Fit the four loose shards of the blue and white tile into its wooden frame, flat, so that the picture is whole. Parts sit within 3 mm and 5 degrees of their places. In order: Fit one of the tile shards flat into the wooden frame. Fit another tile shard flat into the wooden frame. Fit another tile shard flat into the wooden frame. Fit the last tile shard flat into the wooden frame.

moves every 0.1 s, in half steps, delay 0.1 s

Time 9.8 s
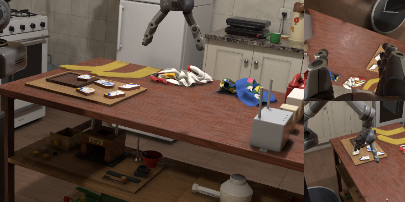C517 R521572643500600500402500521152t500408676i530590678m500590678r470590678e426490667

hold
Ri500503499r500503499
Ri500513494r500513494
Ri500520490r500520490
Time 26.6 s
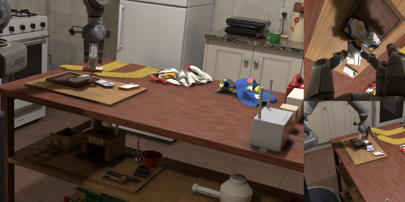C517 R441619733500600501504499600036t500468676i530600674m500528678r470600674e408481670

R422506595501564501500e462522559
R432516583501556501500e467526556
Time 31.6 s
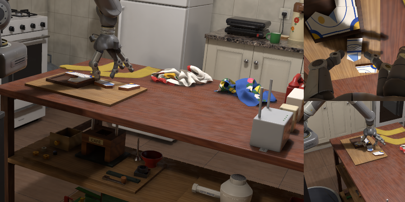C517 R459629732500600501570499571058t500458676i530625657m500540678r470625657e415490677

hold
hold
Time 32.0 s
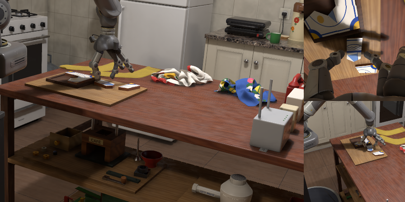C517 R459629732501600501570499571058t500458676i530625657m500540678r470625657e415490678

R500526503
R500524503
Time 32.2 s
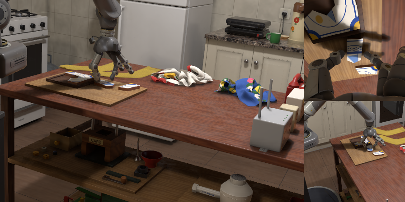C517 R459632732500600501570499571058t500458676i530625657m500540678r470625657e416492679

R500514500
R500506500
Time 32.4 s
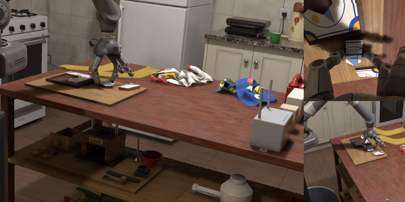C517 R459635732500600501570499571058t500458676i530625657m500540678r470625657e416493680

hold
hold
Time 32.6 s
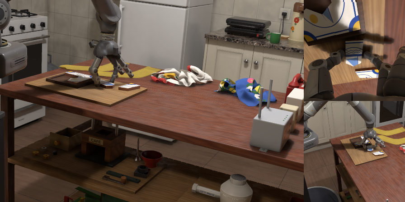C517 R459635732500600501570499571058t500458676i530625657m500540678r470625657e416493680

hold
Rt500508500m500492500
Rt500501500m500498500
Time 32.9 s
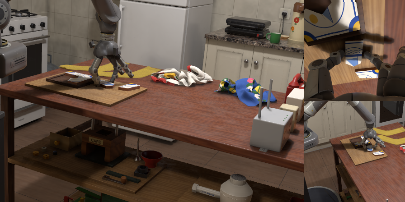C517 R459635732500600501570499571055t500459676i530625657m500538678r470625657e416493680

Rt500505499i500497502m500492498r500497502
Rt500499500i500500499m500495500r500500499
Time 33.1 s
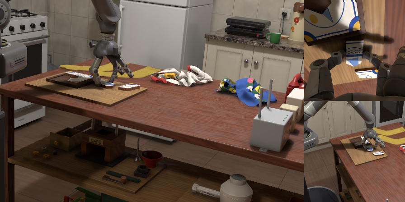C517 R459635732500600501570499571050t500461676i530624658m500535678r470624658e416493680

Ri500501499r500501499
Rt500503500i500501499m500497500r500501499
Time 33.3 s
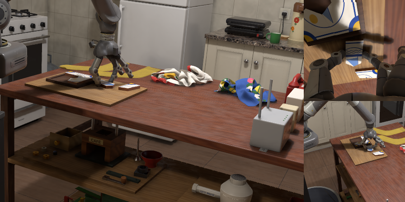C517 R459635732501600501570499571048t500461676i530624657m500533678r470624657e416493680

Rt500508499i500497503m500492498r500497503
Rt500512498i500493506m500486496r500493506
R497490500i500492506r500492506
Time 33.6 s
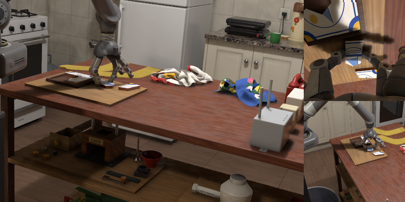C517 R459635732501600501570499571046t500462676i530622659m500532678r470622659e416493680

R493468501t500512498i500492506m500484496r500492506
R471450507501496499500i500492506r500492506
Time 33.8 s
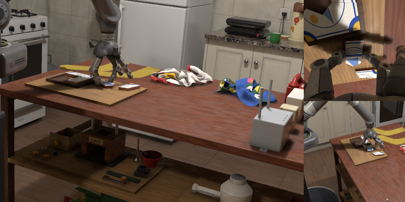C517 R459634732500600501570499571045t500463676i530617663m500532678r470617663e415491679

R434442517500492500500i500492505r500492505
R399452529499488499500t500511497i500492505r500492505
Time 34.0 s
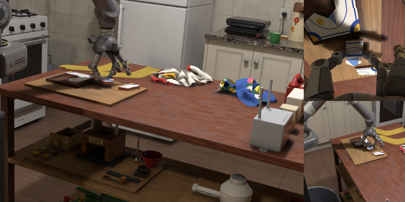C517 R454628733501600502569498573045t500464676i530612666m500532678r470612666e410487677

R378470535499486499500i500492505r500492505
R375488535499486501500i500492505r500492505
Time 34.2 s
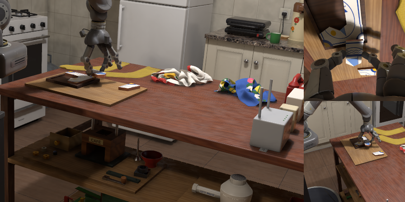C517 R442623737502600501565498576045t500464676i530607669m500532678r470607669e403483677

R384502532499486501500i500492504m500483495r500492504
R411516524499490501500i500491504r500491504
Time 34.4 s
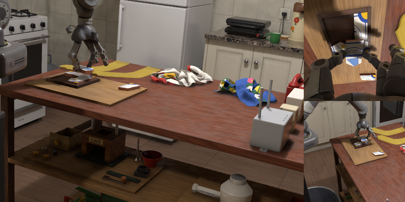C517 R429622741501600501561498579045t500464676i530602672m500532678r470602672e397482678

R444530516499494501500
R474530507
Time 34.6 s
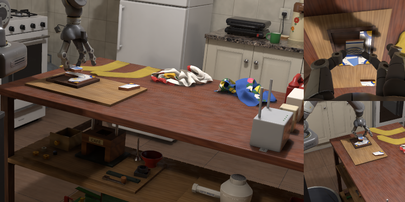C517 R420624743501600501558499581045t500464676i530597675m500532678r470597675e395483681

R494518503
R500504500501500501500
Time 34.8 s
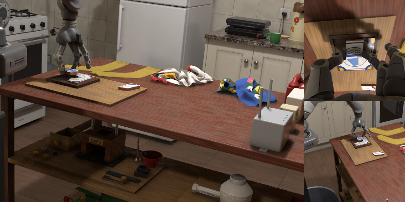C517 R418628744501600500557499582045t500464676i530595675m500532678r470595675e395484682

hold
hold
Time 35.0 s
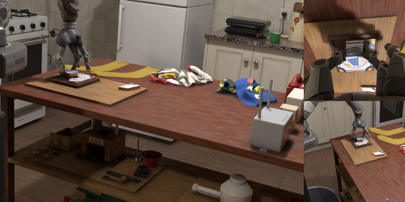C517 R418628743501600501557499582045t500464676i530595675m500532678r470595675e395484682

R500500500
hold
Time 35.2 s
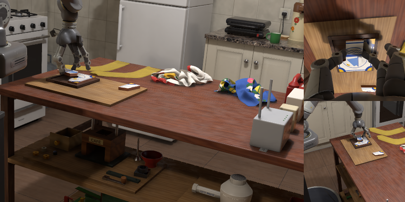C517 R418628744500600501557499582045t500464676i530595675m500532678r470595675e395484682

hold
R497502497507500493500
R495506494513498488500
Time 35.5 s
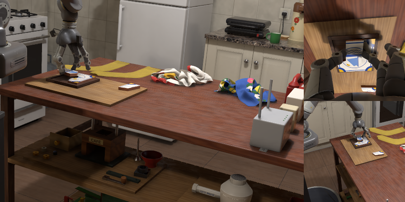C517 R418628744502600503557496582045t500464676i530595675m500532678r470595676e394483682

R493510493515498487500
R496514496513500488500
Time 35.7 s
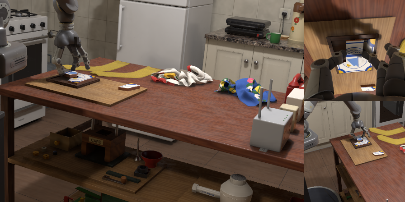C517 R417629743507599509556489582045t500464676i530595676m500532678r470595676e391482681

R499512499
R500506500503500497500
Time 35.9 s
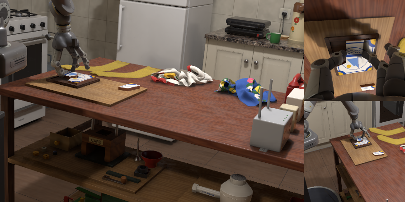C517 R417631743510599512556485581045t500464676i530595676m500532678r470595676e390482681

R504504499
R506502497
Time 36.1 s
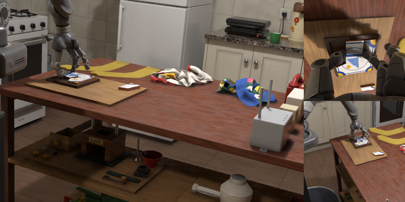C517 R417631743510599512556484581045t500464676i530595676m500532678r470595676e389482682

hold
R503500500
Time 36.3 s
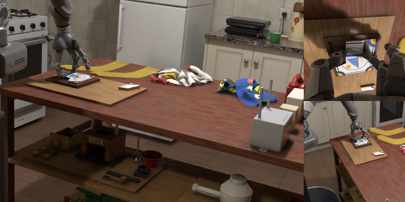C517 R418632743510599512556484581045t500464676i530595676m500532678r470595676e390482682

hold
hold
hold
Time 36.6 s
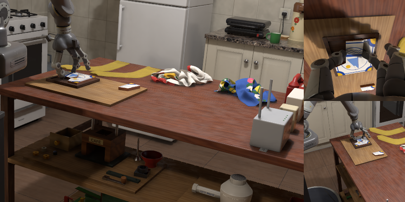C517 R418632743511599512556484581045t500464676i530595676m500532678r470595676e390482682

Rt500506499m500491498
Rt500501500m500499500
Rt500499500m500501500
Rt500497500m500503500
Rt500496500m500504500
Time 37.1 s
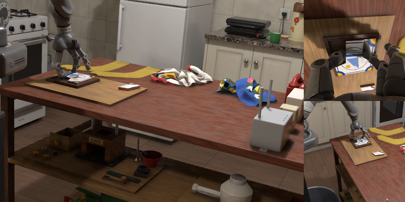C517 R418632743511599512556484581047t500463676i530595676m500533678r470595676e390482682

Ri500511495m500505500r500511495
Ri500516491r500516491
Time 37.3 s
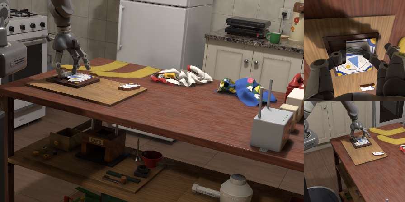C517 R418632743511599512556484581052t500461676i530595675m500536678r470595675e390482682

Ri500520488r500520488
Ri500518488m500501500r500518488
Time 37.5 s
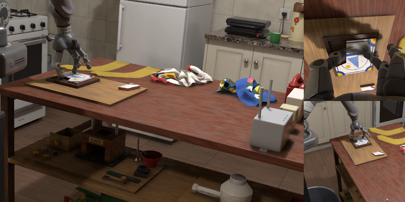C517 R418632743511599512556484581055t500459676i530607670m500538678r470607670e390482682

Ri500513491r500513491
Ri500507494r500507494
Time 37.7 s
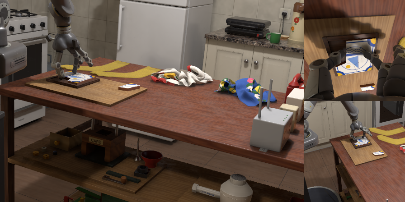C517 R418632743511599512556484581056t500459676i530619662m500538678r470619662e390482682

Ri500503497r500503497
Ri500502498r500502498
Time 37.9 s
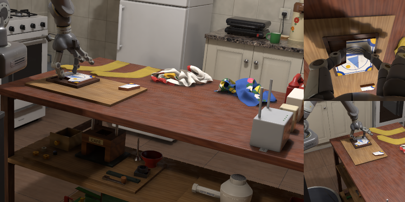C517 R418632743511599512556484581056t500459676i530622659m500539678r470622659e390482682

R501490499500502500500t500502500i500504497m500497500r500504497
R509472498500506503500t500506499i500502498m500492499r500502498
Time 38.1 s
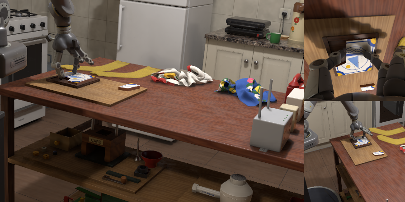C517 R418631743510599512556484581056t500459676i530621660m500538678r470621660e390482681

R533460492501522504500t500502500i500503497m500497500r500503497
R572458484501548507500m500501500
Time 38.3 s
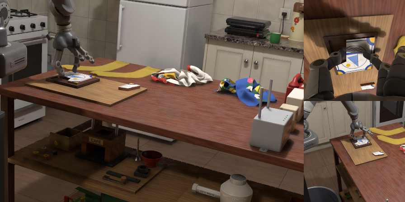C517 R419628742510599512560485579049t500462676i530623659m500534678r470623659e390480678

R602468478499568511500
R619478476501580513500e547512492
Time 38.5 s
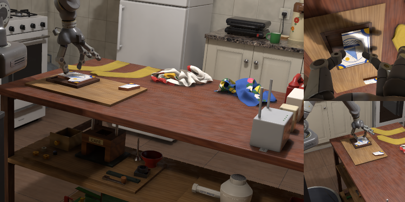C517 R429623740509599510576486564050t500462676i530624657m500535678r470624657e394479677

R627488474499586511500
R630494471498588510500
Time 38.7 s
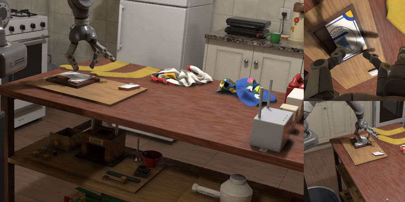C517 R442621737507599508593491536051t500462676i530625657m500536678r470625657e399482677

R629500472498588510500
R629504472497586508500
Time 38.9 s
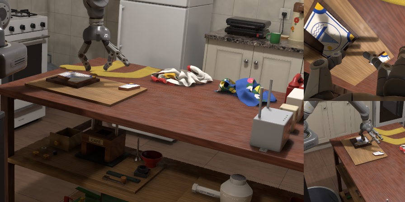C517 R457621734505600504600495503051t500462676i530625657m500536678r470625657e404486679

R622510473497580506500
R606518477497572503500
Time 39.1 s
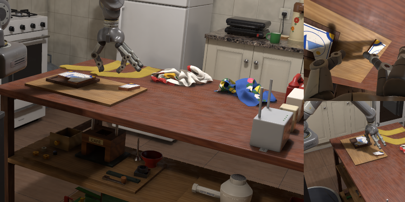C517 R471621731502600502596498471051t500462676i530625657m500536678r470625657e410492683

R580526481497556500500
R547534490497532500500
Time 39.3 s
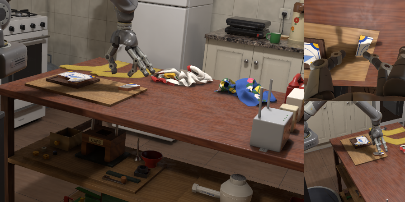C517 R482624728501600500585499447051t500462676i530625657m500536678r470625657e415497686

R520530495500514500500
R507516499
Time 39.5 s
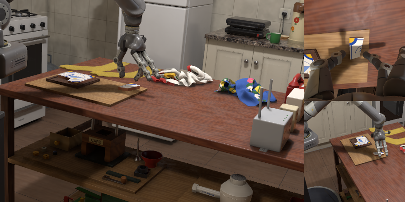C517 R486628727500600499579499439051t500462676i530625657m500536678r470625657e417501687

R500504500
hold
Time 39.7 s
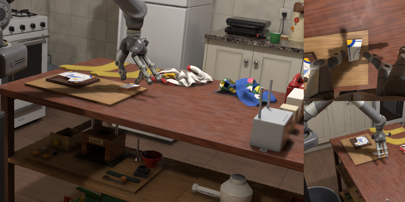C517 R486629727501600499579499438051t500462676i530625657m500536678r470625657e417501687

hold
R500500500
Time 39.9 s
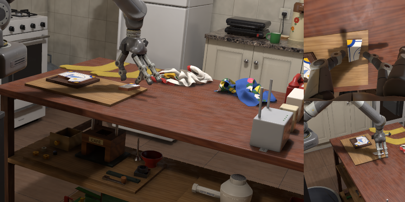C517 R486629727501600499579499438051t500462676i530625657m500536678r470625657e417501687

hold
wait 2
R500512500
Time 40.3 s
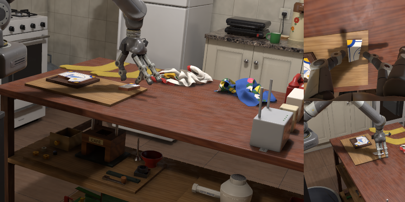C517 R486629727501600499579499438051t500462676i530625657m500536678r470625657e417501687

R501524499500496500500
R501528499
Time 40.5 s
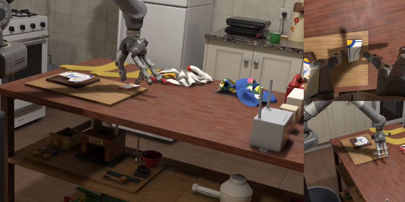C517 R486631727501600499579499439051t500462676i530625657m500536678r470625657e418502688

R500524500
R500514500
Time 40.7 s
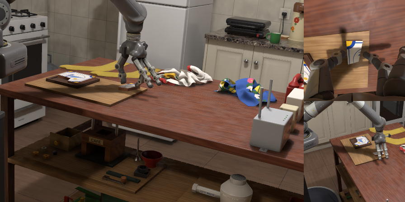C517 R486634727501600499580499440051t500462676i530625657m500536678r470625657e419504688

R500506500
hold
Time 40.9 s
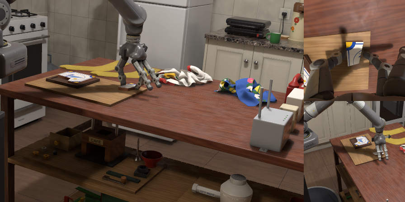C517 R486635727501600499580499440051t500462676i530625657m500536678r470625657e419504688

hold
hold
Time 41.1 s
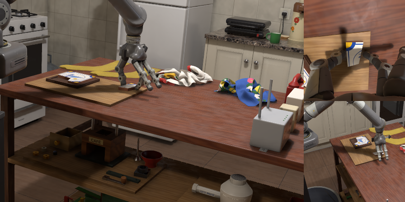C517 R486635727501600499580499440051t500462676i530625657m500536678r470625657e419504688

Rt500508500m500492500
Rt500512500m500488500
Rt500502500m500498500
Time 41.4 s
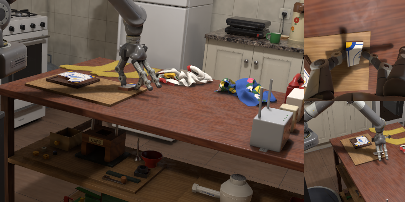C517 R486635727501600499580499440041t500467676i530625657m500531678r470625657e419504688

Rt500502499i500497503m500496499r500497503
Rt500506497i500493506m500489496r500493506
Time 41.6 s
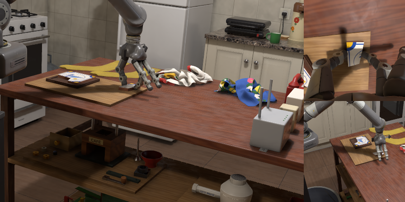C517 R486635727501600499580499440041t500466676i530625657m500531678r470625657e419504688

Rt500509497i500493506m500485495r500493506
R499490501i500492506m500487496r500492506
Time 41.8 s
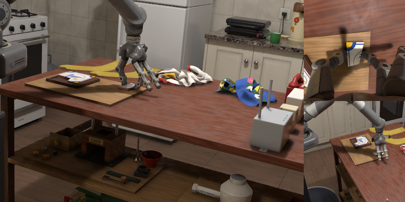C517 R486635727501600499580499440039t500467675i530619662m500530677r470619662e419504688

R497472500500498500500t500511497i500492506m500485496r500492506
R479454500500486500500i500492506r500492506
